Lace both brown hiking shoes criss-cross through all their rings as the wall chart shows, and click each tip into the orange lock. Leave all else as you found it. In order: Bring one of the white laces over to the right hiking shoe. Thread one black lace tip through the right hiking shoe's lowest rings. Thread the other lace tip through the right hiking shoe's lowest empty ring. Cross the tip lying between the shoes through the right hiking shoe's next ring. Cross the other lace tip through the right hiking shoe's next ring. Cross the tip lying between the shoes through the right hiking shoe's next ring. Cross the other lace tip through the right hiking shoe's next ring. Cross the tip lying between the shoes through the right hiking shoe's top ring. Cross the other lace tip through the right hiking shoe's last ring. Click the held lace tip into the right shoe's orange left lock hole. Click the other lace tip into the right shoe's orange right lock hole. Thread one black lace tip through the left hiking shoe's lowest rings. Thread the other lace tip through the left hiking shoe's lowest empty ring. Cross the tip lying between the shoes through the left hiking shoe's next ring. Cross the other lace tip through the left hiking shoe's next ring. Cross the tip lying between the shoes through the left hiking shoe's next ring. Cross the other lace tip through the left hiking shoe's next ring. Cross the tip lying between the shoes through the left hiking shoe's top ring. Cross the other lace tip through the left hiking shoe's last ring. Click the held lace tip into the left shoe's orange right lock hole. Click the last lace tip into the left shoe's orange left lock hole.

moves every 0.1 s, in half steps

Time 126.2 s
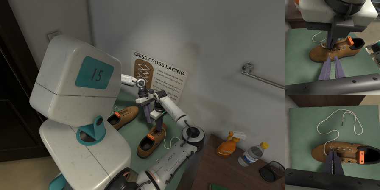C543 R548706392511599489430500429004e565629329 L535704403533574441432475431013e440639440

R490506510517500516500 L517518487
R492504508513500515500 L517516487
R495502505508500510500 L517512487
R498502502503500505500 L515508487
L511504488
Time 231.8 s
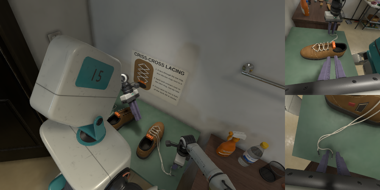C543 R571725343500600500542500591026e583632273 L514686394541573446448471420014e412629441

hold
hold
hold
hold
hold
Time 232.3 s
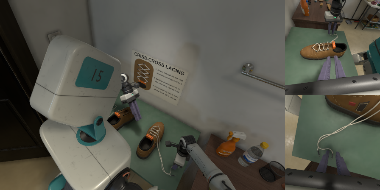C543 R571725343500600500542500591026e583632273 L514686394541573446448471420014e412629441

hold
hold
hold
R498506500500502500500
R496512499500504500500
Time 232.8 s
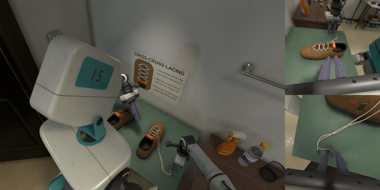C543 R571725343500600500543500590026e583632273 L514686394541573446448471420014e412629441

R495514497500504500500
R495512497500504500500
R498508500
hold
hold
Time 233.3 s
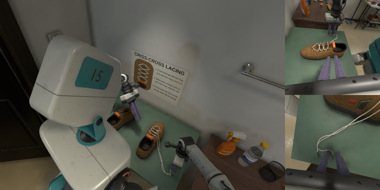C543 R570727342500600500545500589026e583633273 L514686394541573446448471420014e412629441

R498506500500500500475
hold
L500500500
hold
hold
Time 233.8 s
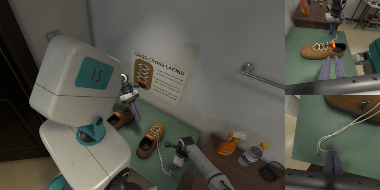C543 R570727342500600500545500589004e583633274 L513686394541573446448471420014e412629441

hold
hold
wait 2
R502492498502498500500e498492498 L504508499
R500474498500492500500 L510518494
R496456501500472500500 L517532487
